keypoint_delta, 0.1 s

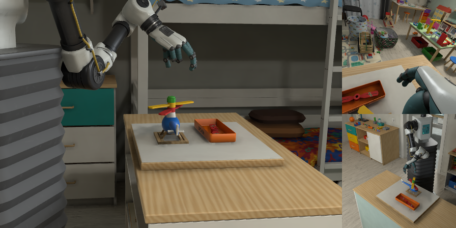R 32 143 1495, 23 93 30, 81 -1 -59, 80, tips 15 -1 124, 24 94 126, 6 94 125, -10 41 66, -22 39 59. Base. Camera 419, 0 20 98, 100 -2 0

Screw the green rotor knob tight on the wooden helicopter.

R500491493506495513513494508t500500500i500500500m500501500r500500500l500500500 B500500500
